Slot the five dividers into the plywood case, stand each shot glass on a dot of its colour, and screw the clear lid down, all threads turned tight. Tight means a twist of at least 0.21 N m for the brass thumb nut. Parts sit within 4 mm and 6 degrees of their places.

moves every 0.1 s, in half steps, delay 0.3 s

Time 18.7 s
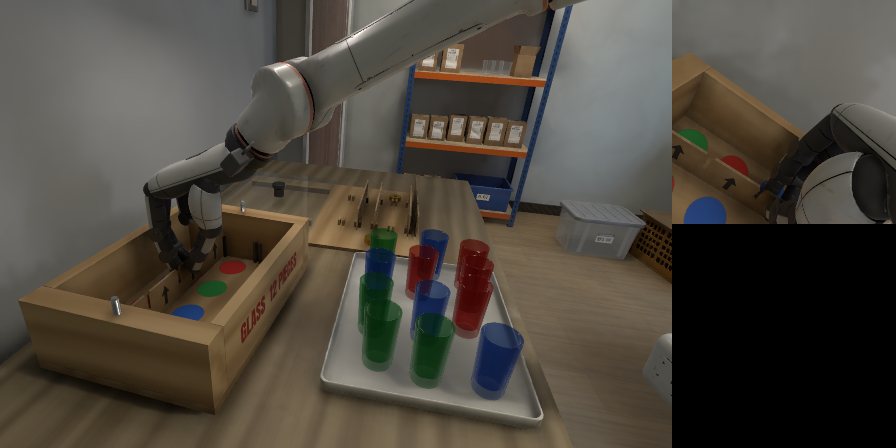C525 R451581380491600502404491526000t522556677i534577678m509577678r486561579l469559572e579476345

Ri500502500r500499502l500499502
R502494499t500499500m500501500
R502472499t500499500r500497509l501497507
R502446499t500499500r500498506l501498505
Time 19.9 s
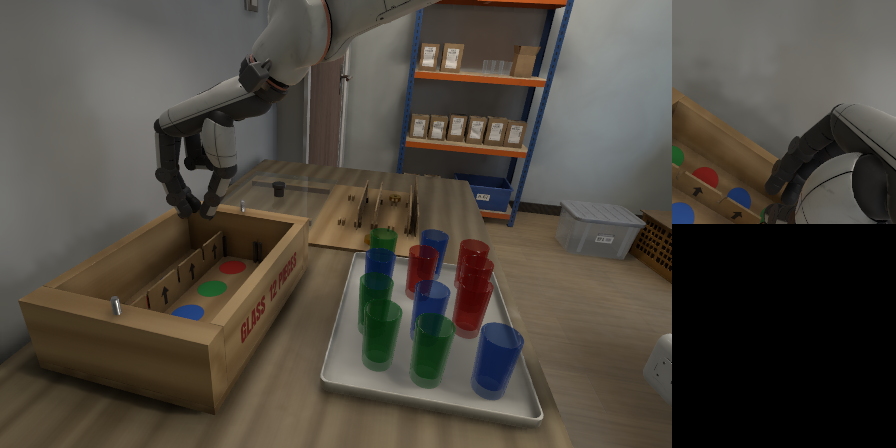C525 R457560387491600502404491525007t521552677i534581678m509581678r486558590l470554582e588468346

R577500579
R576502578499498498500
R576500578
R575502576
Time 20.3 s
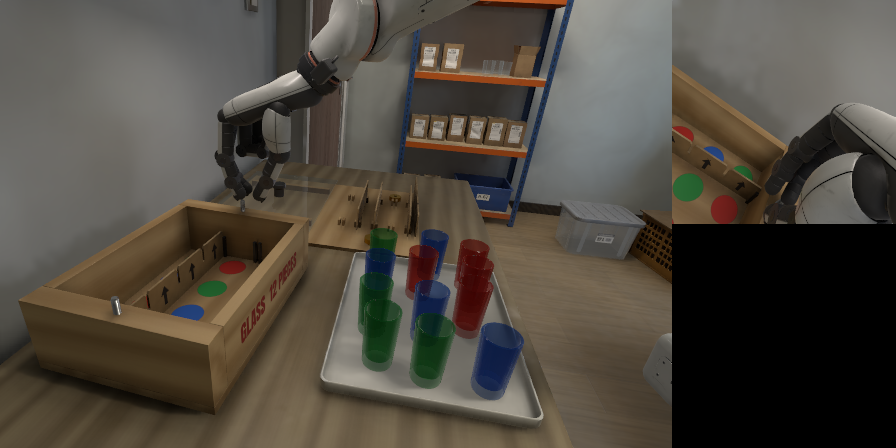C525 R474560404491600502403491524007t521552677i534581678m509581678r486557593l470555584e597464351

R575504576
R576506578501498497500
R576506578
R573506576500498500500
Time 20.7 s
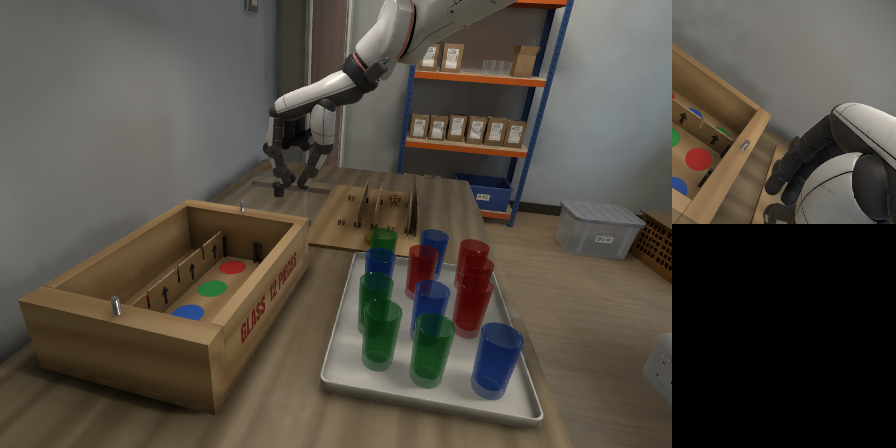C525 R488560420491600502403491523007t521552677i534581678m509581678r486558594l470556584e604462356

R575506576
R575506576
R575506576499498498500
R575506576
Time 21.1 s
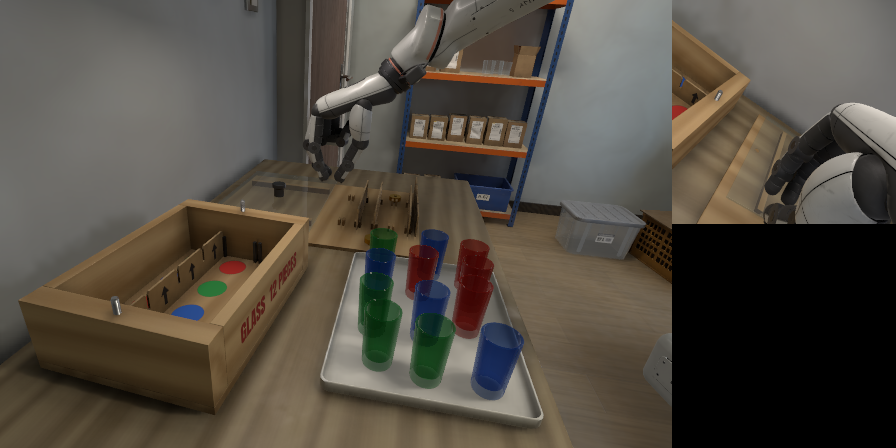C525 R505562437492600502403492521007t521552677i534581678m509581678r486558594l470556584e609463363

R573506576
R573506576502498499500
R574506574
R574506574
